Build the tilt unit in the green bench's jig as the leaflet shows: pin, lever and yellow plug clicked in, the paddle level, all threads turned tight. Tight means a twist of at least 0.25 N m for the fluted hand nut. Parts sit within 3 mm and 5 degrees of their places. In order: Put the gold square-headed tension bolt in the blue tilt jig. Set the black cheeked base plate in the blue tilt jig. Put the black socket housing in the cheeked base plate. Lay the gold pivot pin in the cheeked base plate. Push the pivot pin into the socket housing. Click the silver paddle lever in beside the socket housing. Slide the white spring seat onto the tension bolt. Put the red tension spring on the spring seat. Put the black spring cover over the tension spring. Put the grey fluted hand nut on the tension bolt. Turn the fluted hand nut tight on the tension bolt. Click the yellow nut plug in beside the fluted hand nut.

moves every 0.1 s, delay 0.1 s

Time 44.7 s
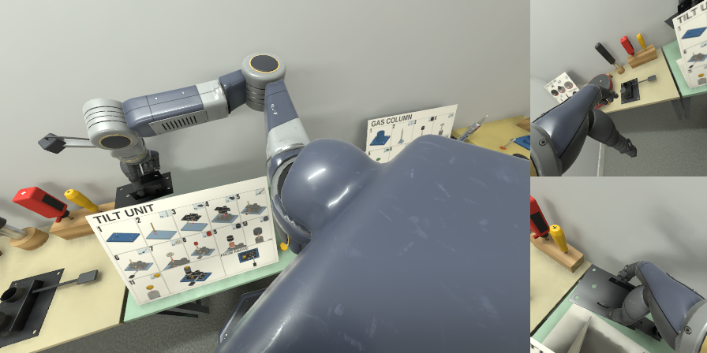C550 R414591328490595471458522588054t515513624i523581625m507582625r490542556l478542551e502539356 L378571208500600500560500420096t515512623i521394624m504394625r487393622l472396602e417573137 E443550

R518452494500493500500e504507502
R513457493500493500500e500504501
R506466493499494500500e494501499
R501478494e490501498
R500491497500499500500
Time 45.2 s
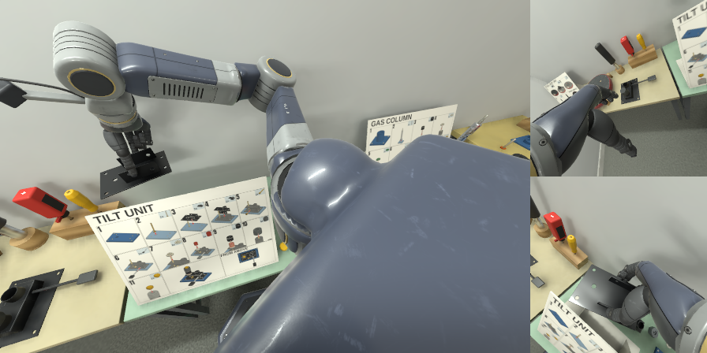C550 R420570325493595471448522583054t515513624i523581625m507582625r490542556l478542551e501541356 L378571208500600500560500420096t515512623i521394624m504394625r487393622l472396602e417573137 E443550

hold
hold
hold
Re496506500
R501498500e491514500
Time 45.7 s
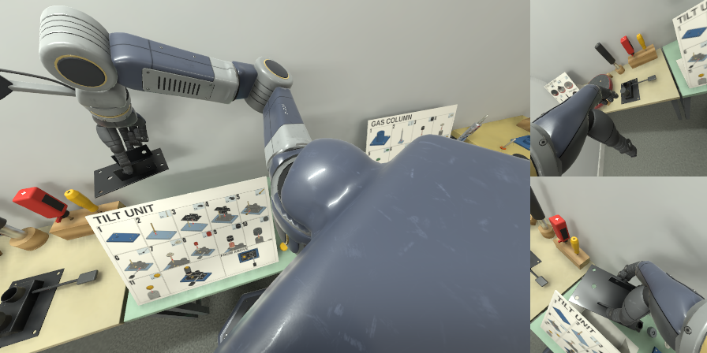C550 R420569324494595471448522582054t515513624i523581625m507582625r490542556l478542551e501542356 L378571208500600500560500420096t515512623i521394624m504394625r487393622l472396602e417573137 E443550

Re488520500
hold
Rt505539490r500501500
hold
hold
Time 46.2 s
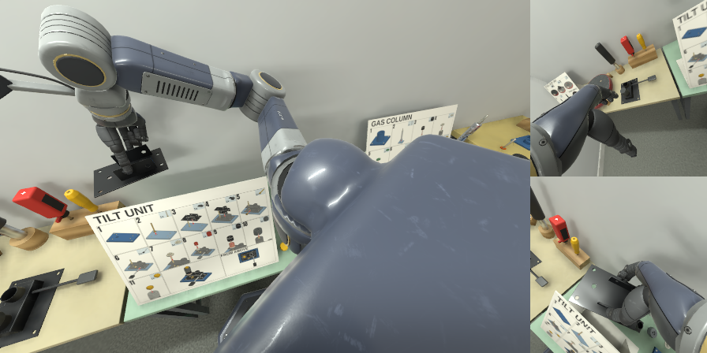C550 R420569324494595471448522582054t515513624i523581625m507582625r490543556l478542551e498547356 L378571208500600500560500420096t515512623i521394624m504394625r487393622l472396602e417573137 E443550

B500500499
B500501494
B499502485
B498503475
B498503466
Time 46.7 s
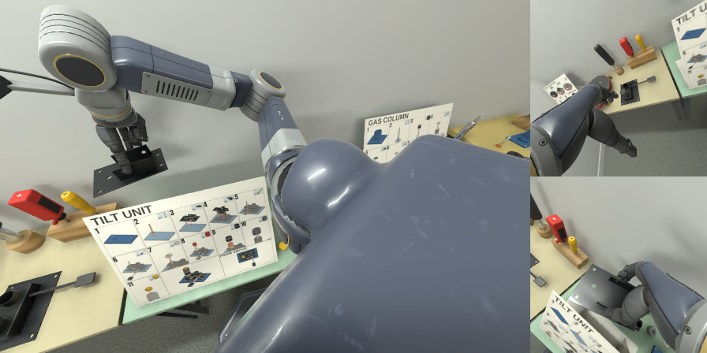C550 R420569324494595471448522582054t516513624i523581625m507582625r490543556l478542551e498547356 L378571208500600500560500420096t515512623i521394624m504394625r487393622l472396602e417573137 E443550

B497504458
B497505451
B497506444
B496507438
B496508432
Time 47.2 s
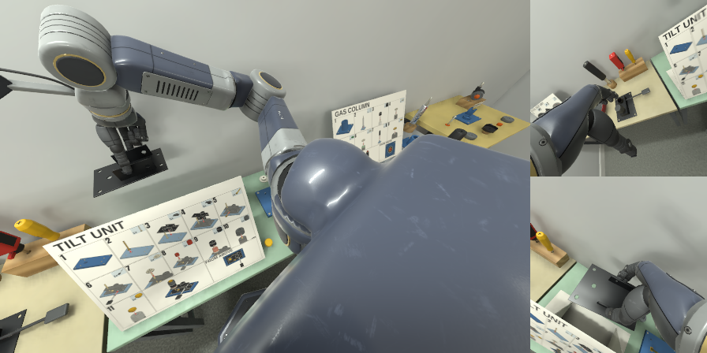C550 R420569324494595471448522582054t516513624i523581625m507582625r490543556l478542551e498547356 L378571208500600500560500420096t515512623i521394624m504394625r487393622l472396602e417573137 E443550

B496508428
B496508424
B495508422
Rt503539490m499480495 B495508421
B495509420
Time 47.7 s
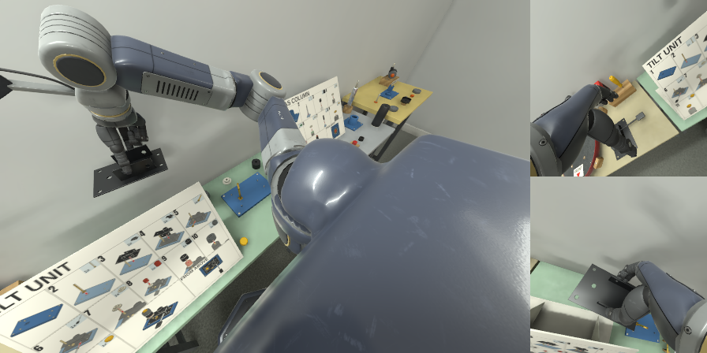C550 R420569324494595471448522582054t516513624i523581625m507582625r490543556l478542551e502547355 L378571208500600500560500420096t515512623i521394624m504394625r487393622l472396602e414573139 E443550

B496509421
B496508423
B496508426
B495508430
B496507435
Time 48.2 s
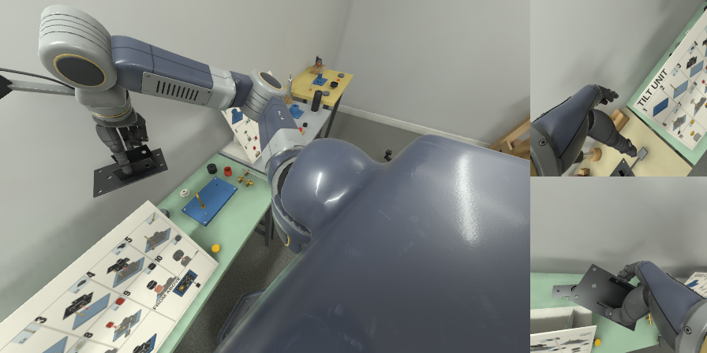C550 R420569324494595471448522582054t516513624i523581625m506582625r490543556l478542551e498547356 L378571208500600500560500420096t515512623i521394624m504394625r487393622l472396602e417573137 E443550

B496506440
Rt502539490 B497506446
B497505454
B498504462
B498503471
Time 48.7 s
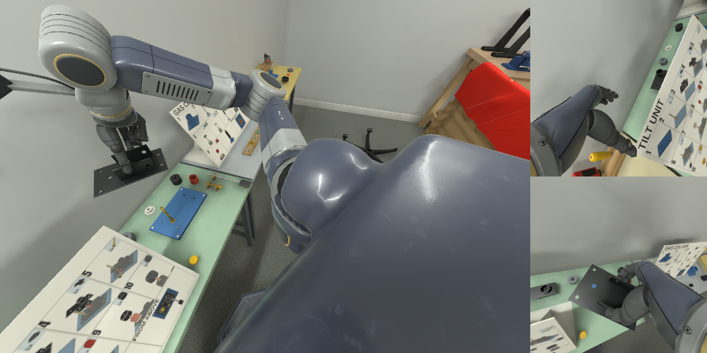C550 R420569324494595471448522582054t515513624i523581625m506582625r490543556l478542551e498547356 L378571208500600500560500420096t515512623i521394624m504394625r487393622l472396602e417573137 E443550

B499502479
B499501488
hold
hold
hold
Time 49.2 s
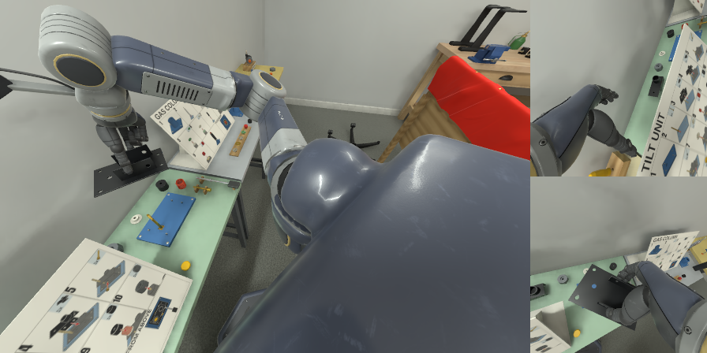C550 R420569324494595471448522582054t515513624i523581625m506582625r490543556l478542551e498547356 L378571208500600500560500420096t515512623i521394624m504394625r487393622l472396602e417573137 E443550

hold
hold
R499502501500496500500e504498501
R497507502500491500500e509496502
R495513504500487500500e509504503
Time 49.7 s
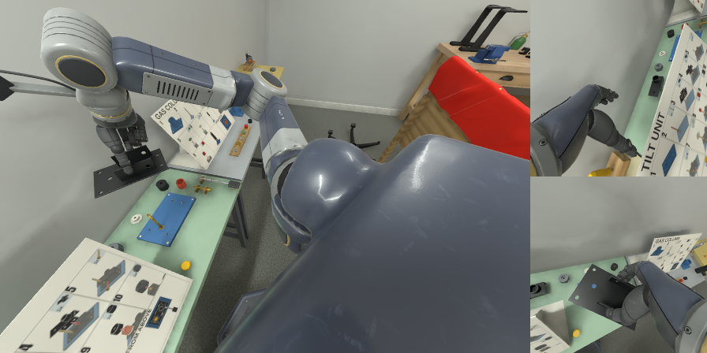C550 R419571325496595470442522579054t515513624i523581625m506582625r490543556l478542551e500546356 L378571208500600500560500420096t515512623i521394624m504394625r487393622l472396602e417573137 E443550

R493519505500484501500e506515503
R491525506500484501500
R490529505500484500500
R490532505500483500500e497531499
R490535505500483501500e498531498
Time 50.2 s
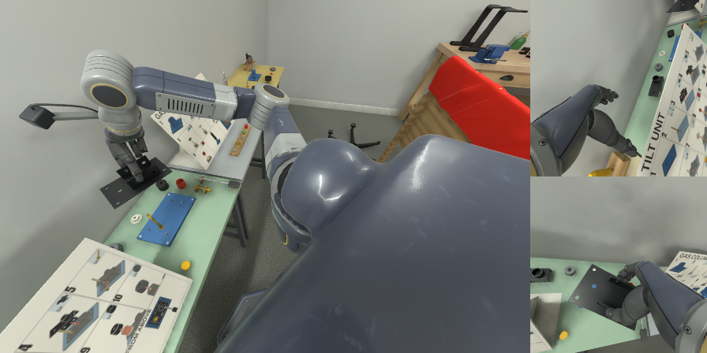C550 R414586328506595470421522557054t515513624i523581625m506582625r490543556l478542551e501559357 L378571208500600500560500420096t515512623i521394624m504394625r487393622l472396602e417573137 E443550

R491537505500484501500e502528498
R492537505501484500500e500524497
R491538505501484500500e498522496
R491537504500484501500e498521495
R494529503500487501500e499516496
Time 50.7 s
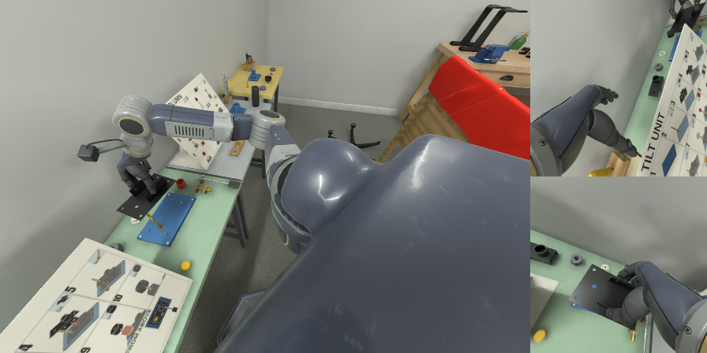C550 R409606331514595473408522532054t515513624i523581625m506582625r490543556l478542551e500570355 L378571208500600500560500420096t515512623i521394624m504394625r487393622l472396602e417573137 E443550

R497520502500491501500
R499509501500495500500
hold
hold
hold
hold
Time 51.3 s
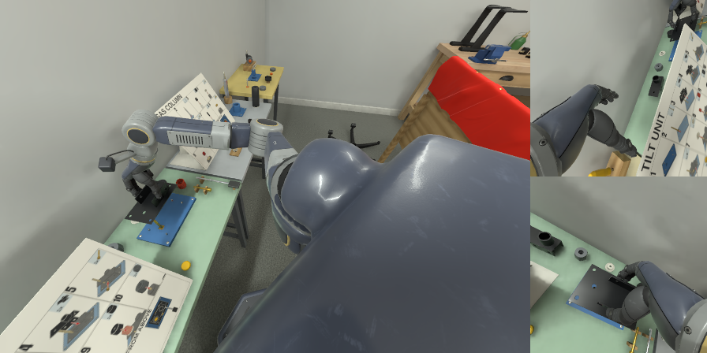C550 R407614331517595475405522521054t515513624i523581625m506582625r490543556l478542551e500575354 L378571208500600500560500420096t515512623i521394624m504394625r487393622l472396602e417573137 E443550

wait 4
R502499500500500501500
R502501501
R502503501500501501500
R502504501
R502504501500500501500
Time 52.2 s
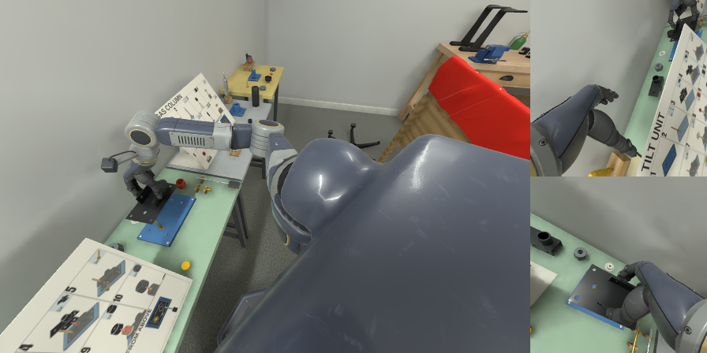C550 R408615332515596475405521522054t515513624i523581625m506582625r490543556l478542551e501577354 L378571208500600500560500420096t515512623i521394624m504394625r487393622l472396602e417573137 E443550

R502503501
R502502500500500501500
R501502500
R501502500
R501502500
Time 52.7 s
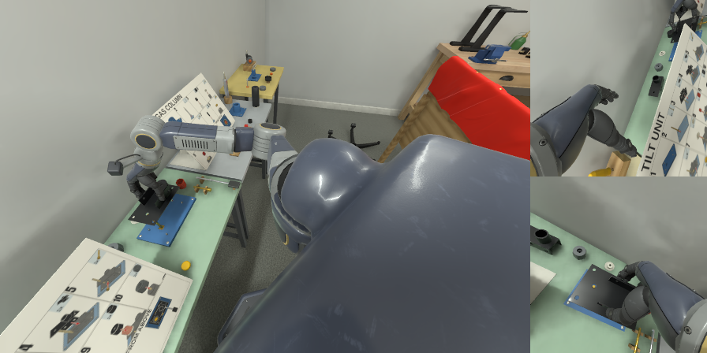C550 R408618332514596475404520522054t515513624i523581625m506582625r490543556l478542551e502579353 L378571208500600500560500420096t515512623i521394624m504394625r487393622l472396602e417573137 E443550

R501502500
R501502500
R501502500
R501501500
hold
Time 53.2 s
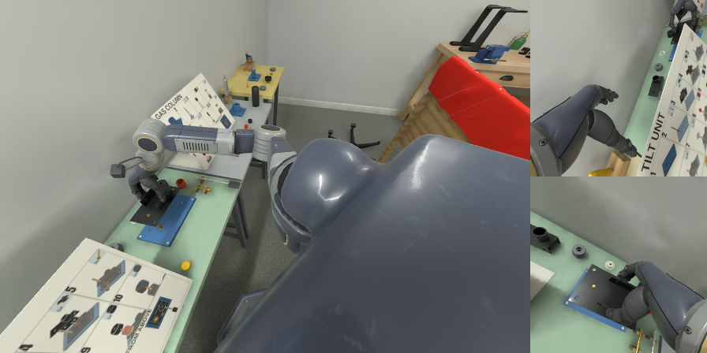C550 R408620332514596475404520522054t515513624i523581625m506582625r490543556l478542551e502580353 L378571208500600500560500420096t515512623i521394624m504394625r487393622l472396602e417573137 E443550

hold
hold
hold
R501505499
R501512499
R502519500e502508497
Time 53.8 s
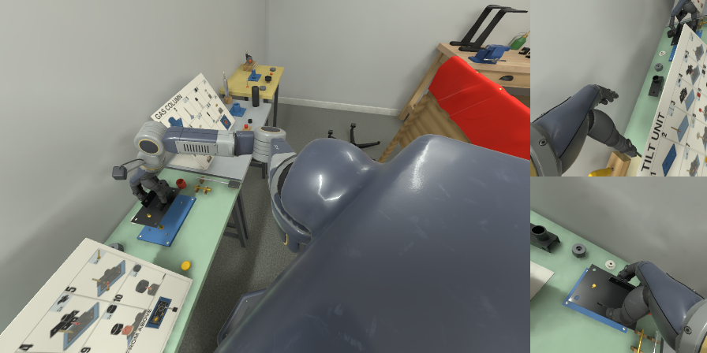C550 R408622332514596475404520521054t515513624i523581625m506582625r490543556l478542551e502580353 L378571208500600500560500420096t515512623i521394624m504394625r487393622l472396602e417573137 E443550

R501523501e502509497
R501526500e502511496
R501526499
R501520500
R501514499
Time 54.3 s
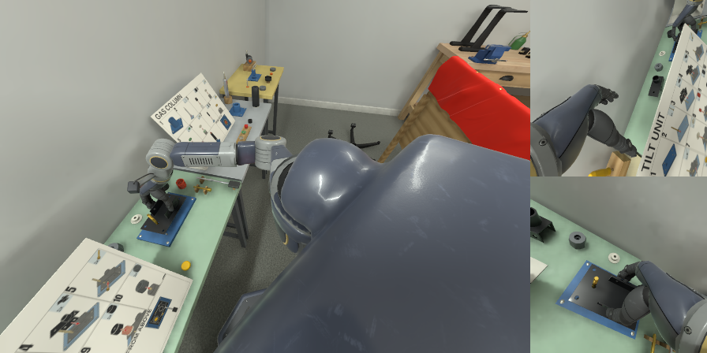C550 R408637332514596475404520522054t515513624i523581625m506582625r490543556l478542551e504586351 L378571208500600500560500420096t515512623i521394624m504394625r487393622l472396602e417573137 E443550

R501506500
hold
R501498500
hold
hold
R501499500
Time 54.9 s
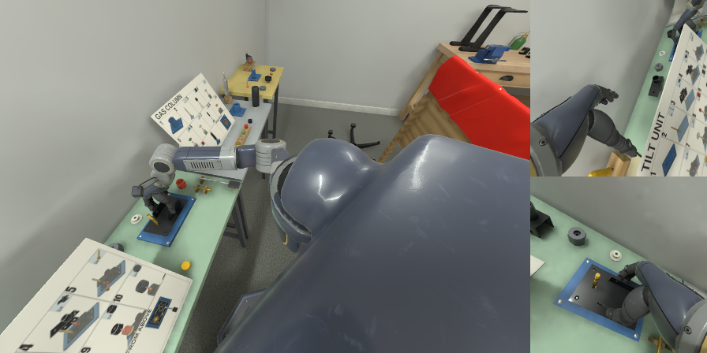C550 R408640332514596475404520522054t515513624i523581625m506582625r490543556l478542551e504589350 L378571208500600500560500420096t515512623i521394624m504394625r487393622l472396602e417573137 E443550

R501501500
R501502500
R501502500
R501502500
R501503500
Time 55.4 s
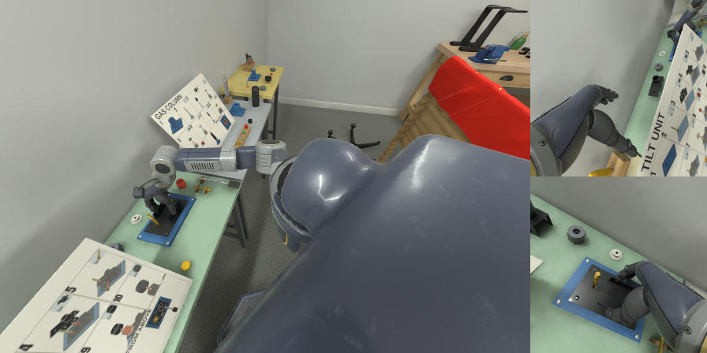C550 R408641332514596475404520522054t515513624i523581625m506582625r490543556l478542551e504589349 L378571208500600500560500420096t515512623i521394624m504394625r487393622l472396602e417573137 E443550

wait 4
Rt504539490m499479494
hold
hold
R501500500t502520497i500489499m500489498
Rt499500500i501500500m501500500
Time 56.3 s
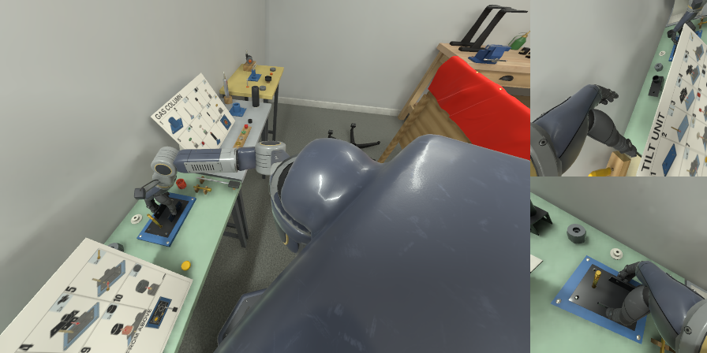C550 R408643332514596475404520521055t515512624i523581625m506582625r490543556l478542551e504590349 L378571208500600500560500420096t515512623i521394624m504394625r487393622l472396602e417573137 E443550

Rt500499500i500502500m500502500
Rt500498500i500503500m500503500
Rt500497500i499503500m500503500
Rt500491499i500507500m500507500r500499502l500499501
Rt500487499i500512500m500512500r500500504l501498505
Rt500491500i500508500m500509500r500499504l500499503
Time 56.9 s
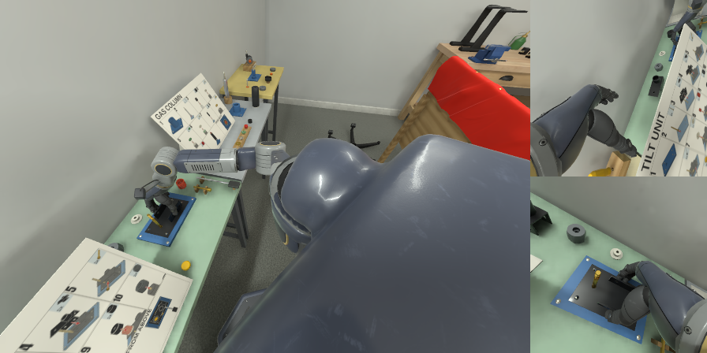C550 R408642332514596475404520522068t514505624i523588625m506588625r490542557l478542551e504590349 L378571208500600500560500420096t515512623i521394624m504394625r487393622l472396602e417573137 E443550

Rm500507500r500498506l501498505
Rt501500501m500505500r500498505l500500503
Rt501501500r500499504
Rm500505500r500500502l500500502
Rt500501500r500500502
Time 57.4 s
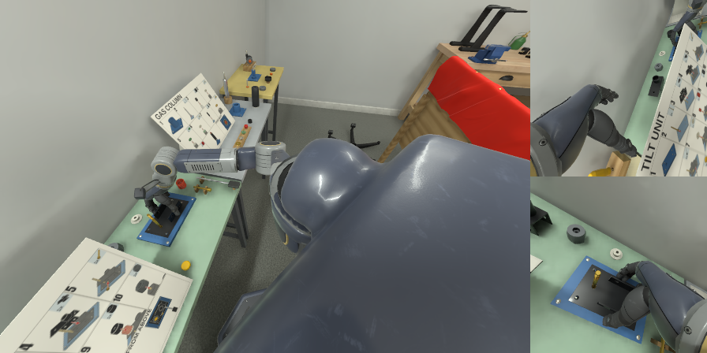C550 R407642333514596475404519522081t515498624i523594625m506594625r490540564l478540557e504590349 L378571208500600500560500420096t515512623i521394624m504394625r487393622l472396602e416573137 E443550

hold
R501496499m500499500l501500501
R502489499m500496500
R502480500l500499501e497489505
R501471500l500499501e497484507
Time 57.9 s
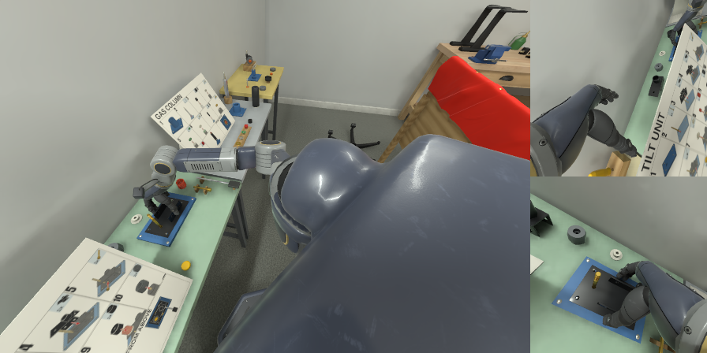C550 R408640332514596475404520521081t515499624i523594625m506597625r490540566l479540559e504589349 L378571208500600500560500420096t515512623i521394624m504394625r487393622l472396602e417573137 E443550

R501474500
R501487500
R501497500
hold
hold
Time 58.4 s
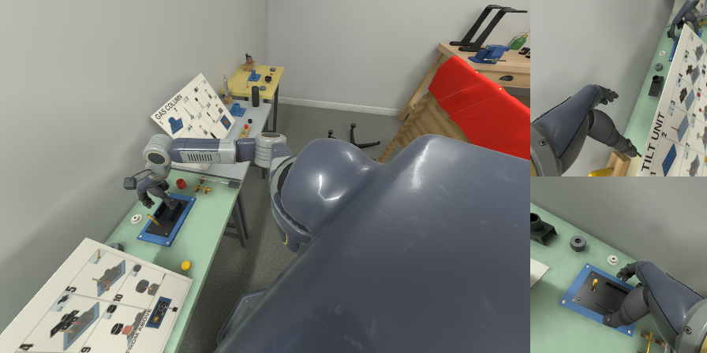C550 R408631332514596475404520522080t515499624i523594625m506595625r490540566l479539560e503585352 L378571208500600500560500420096t515512623i521394624m504394625r487393622l472396602e417573137 E443550

R498492494502493500500t500508500i501492500m500491500
R494484488504485501500t500512500i501488500m500488500
R490480482506479502500t500511500i500488500m500488500
R488478478507475503500t500503500i500499500m500498500
R487479475507473504500t500515499i499493500m500493499r500500498l500501498e476484498
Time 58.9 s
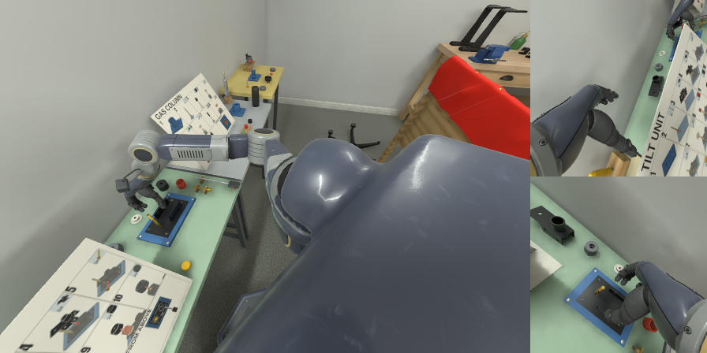C550 R404625327517597486402517498058t515510625i524583625m506583625r490540566l479539560e498581352 L378571208500600500560500420096t515512623i521394624m504394625r487393622l472396602e417573137 E443550

R487482474506472504500t500499500i500499500m500499500r500499500l501500500
R486486473506473504500t500512499i499492499m500492499r500500499l500500499
R485489472505473505500t500496500i500501500m500500501r500500501l500500501
R484493472504473506500i500501500
R484496471504473507500
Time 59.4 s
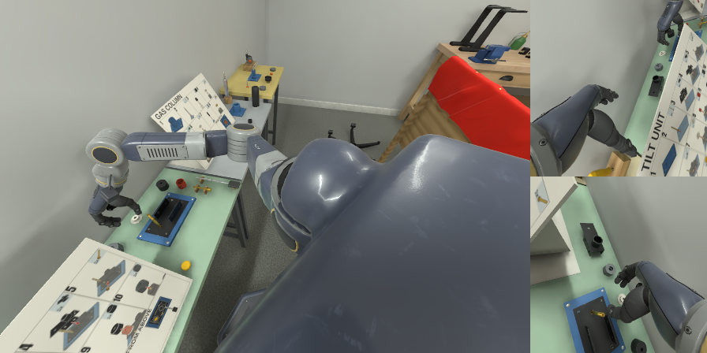C550 R394616311510599506417512446049t515515624i523580625m506579625r490540566l478539559e482575347 L378571208500600500560500420096t515512623i521394624m504394625r487393622l472396602e417573137 E443550

R484499470503472508500t500498500e477499486
R485502469502472508500e477499485
R485505469502473508500
R485508468501473508500
R485511467500473507500
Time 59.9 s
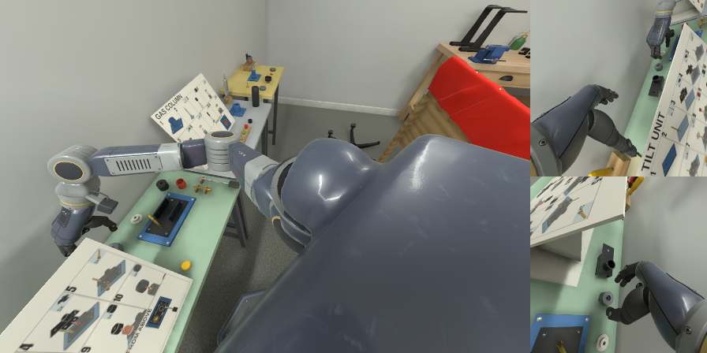C550 R384618294490599511455506411052t515514624i523580625m506580626r490540566l478539560e470576338 L378571208500600500560500420096t515512623i521394624m504394625r487393622l472396602e417573137 E443550

R486513466500473508500
R487516465499472508500
R489518466498473508500
R492516472498478506500
R496512480499485505500
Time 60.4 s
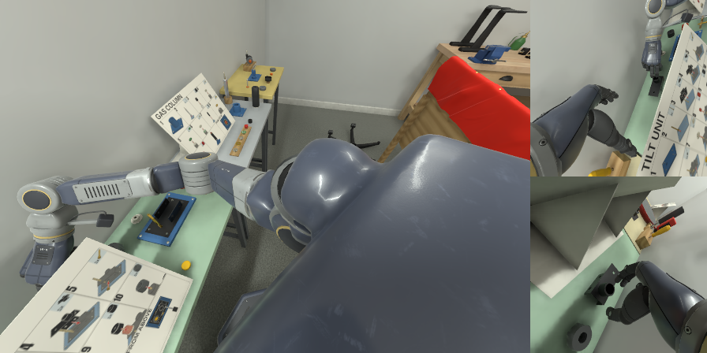C550 R376627275475597500502501400052t515514624i523580625m506580626r490540566l478539560e458580323 L378571209500600500560500420096t515512623i521394624m504394625r487393622l472396602e417573137 E443550

R499506490499492503500
hold
hold
hold
hold
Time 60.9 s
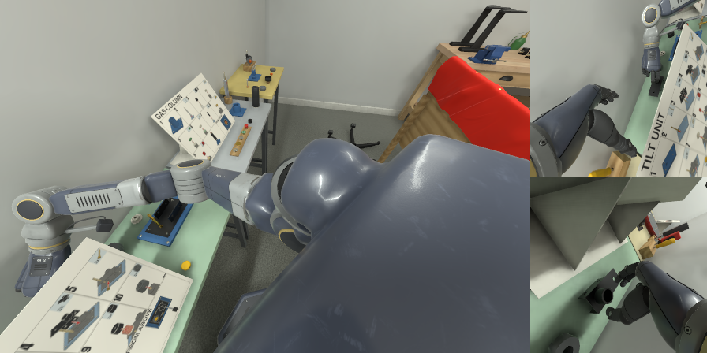C550 R375629273472596497509500400052t515514624i523580625m506580626r490540566l478539560e457581320 L378571209500600500560500420096t515512623i521394624m504394625r487393622l472396602e417573137 E443550

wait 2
R501504500e499498499
R501510499
R501513499
R501515500
R501514500
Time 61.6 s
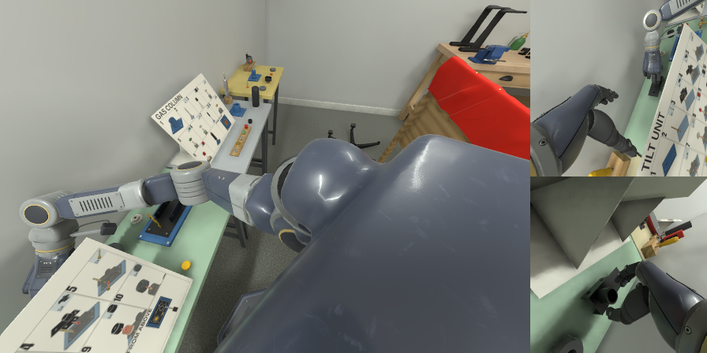C550 R375634272473596497509500400052t515514624i523580625m506580626r490540566l478539560e457582319 L378571209500600500560500420096t515512623i521394624m504394625r487393622l472396602e417573137 E443550

R502512500
R502509500
R502506500
R502503500
hold
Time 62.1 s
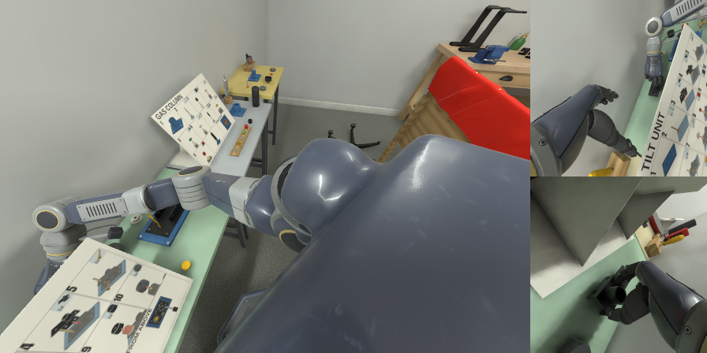C550 R375639272472596497509500400051t515514624i523580625m506580626r490540566l478539560e457585318 L378571209500600500560500420096t515512623i521394624m504394625r487393622l472396602e417573137 E443550

hold
Ri501500500
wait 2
Rt500505500i500495500m500494499
hold
Rt500505500
Rt500504500i500495500m500496500
Rt500504500m500496500
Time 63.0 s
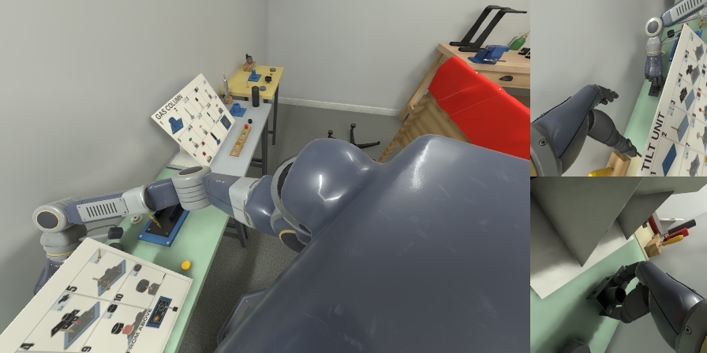C550 R375639272472596497509499400043t515518624i523577625m506574625r490540566l478539560e457585318 L378571209500600500560500420096t515512623i521394624m504394625r487393622l472396602e417573137 E443550

Rt500504500i500495500m500496500
Rt500499500i500495500m500496500
Rm500496500
Ri501495500m500496501
Ri501495500m500496500
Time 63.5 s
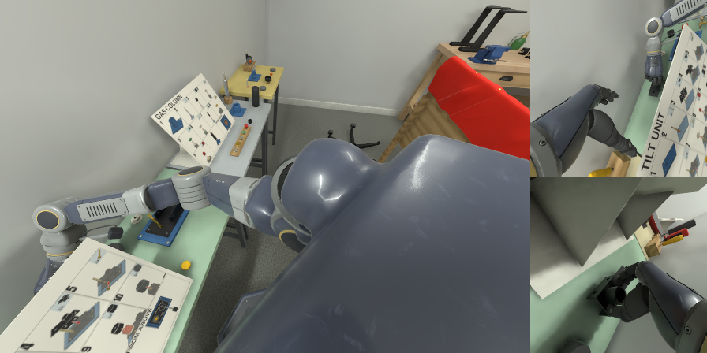C550 R375639272472596497509499400036t515519624i523572625m506568625r490540566l478539560e457585318 L378571209500600500560500420096t515512623i521394624m504394625r487393622l472396602e417573137 E443550

Ri500495500m500495500
Ri500495500m500495500
Ri500494500m501500500
Ri500495500m500501500
Ri500494500
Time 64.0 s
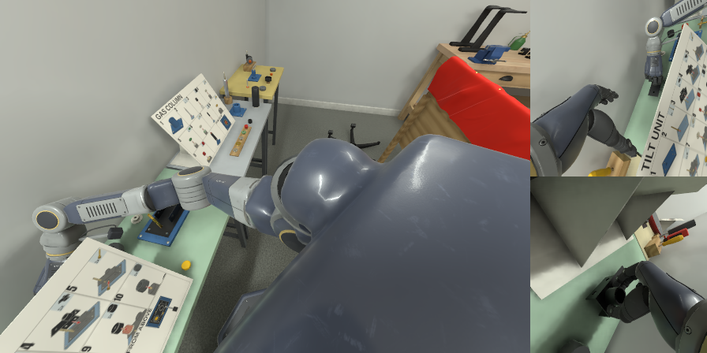C550 R375639272472596497510499400032t515518624i524566626m507565626r490540566l478539560e457585318 L378571209500600500560500420096t515512623i521394624m504394625r487393622l472396602e417573138 E443550

Rt500506499i500497499m500496499
Rt501515497i499493497m500492497r500500498l501500498
Rt502524494i498489496m500488495r500500497
Rt502525494i498487496m499488495l501500497
Rm499488495r500500497
Rr500500497l501500498
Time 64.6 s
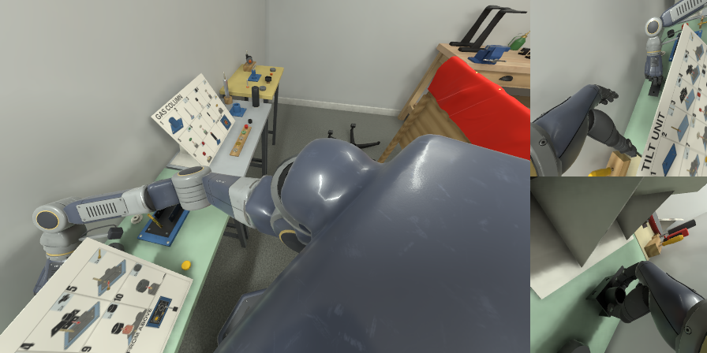C550 R375639272472596497510499400028t515521624i524565625m506564625r490540563l479539557e457585318 L378571209500600500560500420096t515512623i521394624m504394625r487393622l472396602e417573137 E443550

Rl500500498
Rr500500497l500500498
R501499501
R501497501r500501497l500501498
R502490502t502520495i499489497m500489496l500501498
R504480504t501517497i499491498m500491497r500501498l500501498
